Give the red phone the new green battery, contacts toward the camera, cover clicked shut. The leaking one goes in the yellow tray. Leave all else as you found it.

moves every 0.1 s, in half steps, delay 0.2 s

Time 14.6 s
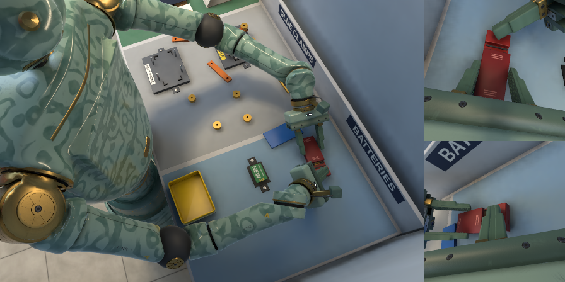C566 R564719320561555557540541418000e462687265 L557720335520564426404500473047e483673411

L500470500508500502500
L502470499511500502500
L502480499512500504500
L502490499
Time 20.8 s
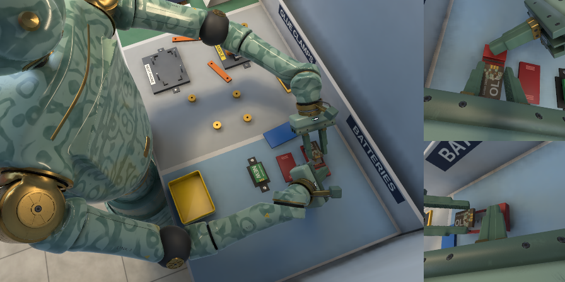C566 R564719320561555557540541418000e462687265 L558715329520569431404500473033e488667407

R498510501 L496500498500502500500
R498504501 L477500491500508500500
R499492498 L450498483500516500500
R501468494 L421496472500524500500e484518523
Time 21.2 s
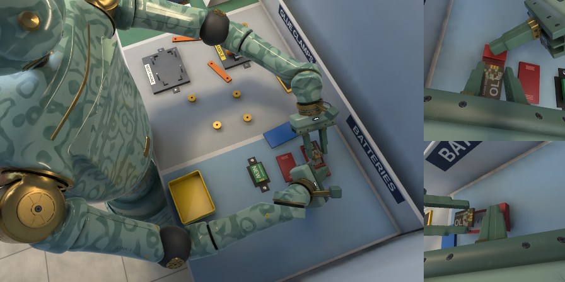C566 R564719320561555557540541418000e462687265 L558715329519570431404500473033e488667407

R506444484 L399496464500532500500
R514446459 L387496461498536501500
R521460435 L384496460498538501500
R521476438 L381496459499538503500
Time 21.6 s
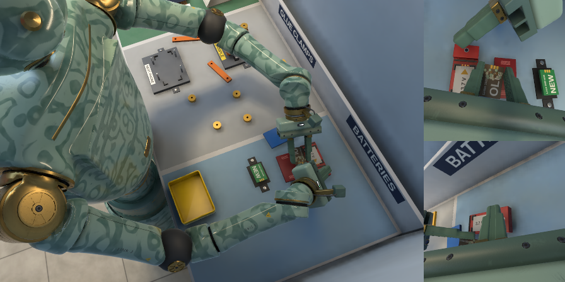C566 R564713318560556557539541418000e463685263 L543714324508570429401500489033e485670412

R516484456500500500540 L382496461501536502500
R509490477500500500540 L383496463500536500500
R503496493500500500538 L383496463498538501500
L383496463499538503500
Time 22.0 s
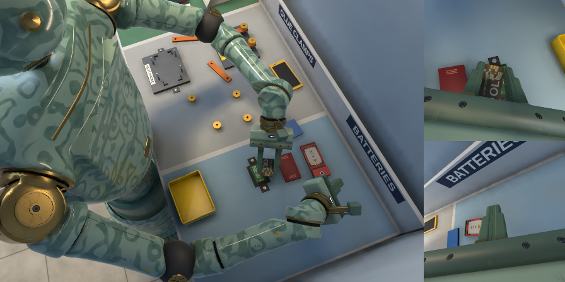C566 R568707307560556557539541418012e466681256 L518714315489570429401500515033e483672414

L383496463500538500500
L383496463500536500500
L386496463498536501500
L389494464499536503500e500510457
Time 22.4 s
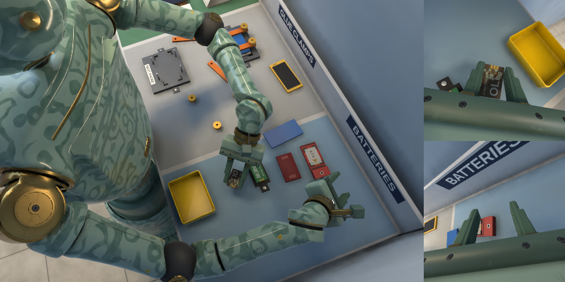C566 R569707306560556557539541418050e466680256 L494713308471570435409500541033e483673411

L394494468501534502500e499510452
L416496475500528500500
L443498483500518500500
L468498492500510500500
